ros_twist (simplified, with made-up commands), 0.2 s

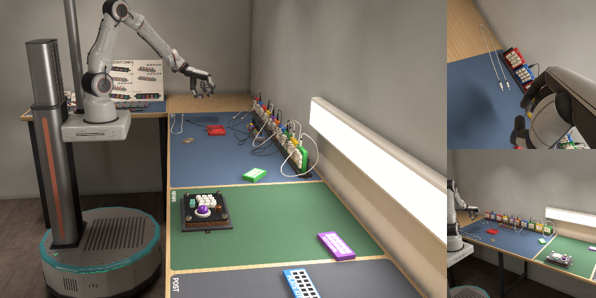R 601 271 141, 23 -29 -93, 96 22 17, 8, tips 24 46 155, 25 88 157, 9 61 105, -14 57 94, -30 56 84. Base. Camera 420 -1955 659, 12 93 -35, 99 -12 1

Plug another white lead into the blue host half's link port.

twist: {linear: {x: -0.145, y: 0.082, z: -0.052}, angular: {x: 0.60, y: 0.22, z: -0.26}}
gripper: {position: 0.008}
thumb: {thumb_x: 0.000, thumb_y: 0.000, thumb_z: 0.000}
index: {index_x: 0.000, index_y: 0.000, index_z: 0.000}
middle: {middle_x: 0.000, middle_y: 0.000, middle_z: 0.000}
ring: {ring_x: 0.000, ring_y: 0.000, ring_z: 0.000}
little: {little_x: 0.000, little_y: 0.000, little_z: 0.000}
cmd_vel: {linear: {x: 0.000, y: 0.000}, angular: {z: 0.00}}
